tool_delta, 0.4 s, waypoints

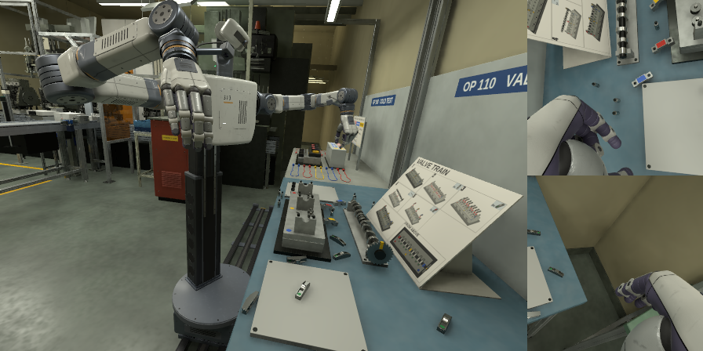R -119 63 439, 0 100 0, 47 0 -89, 96, tips 15 -12 123, 21 106 124, 4 106 125, -13 107 122, -28 104 102. L 377 150 1155, -15 90 41, -36 -44 82, 12, tips 15 -27 124, 15 -66 126, 7 -43 74, -10 -40 66, -21 -39 60. Base. Camera 1270, 2 28 96, 100 -7 0

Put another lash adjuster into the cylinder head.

R500500500500500500500 L511461502515509451501t500500500i500500500m500500500r500500499l500500500 B500500500
